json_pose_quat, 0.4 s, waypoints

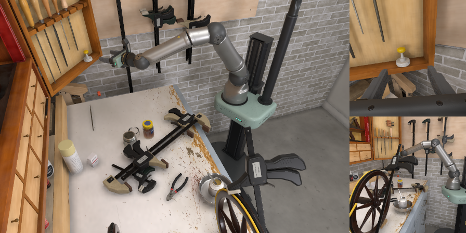R 608 -443 360, 28 -95 -15, -96 -28 -1, 70. Base. Camera 1146 624 1012, -50 -53 -69, -72 69 0
{"arm": {"position": [0.608, -0.443, 0.360], "rotation": [0.390, 0.604, -0.456, 0.524], "gripper": 0.070}, "base": [0.000, 0.000, 0.000]}

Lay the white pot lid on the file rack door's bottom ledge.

{"done": true}
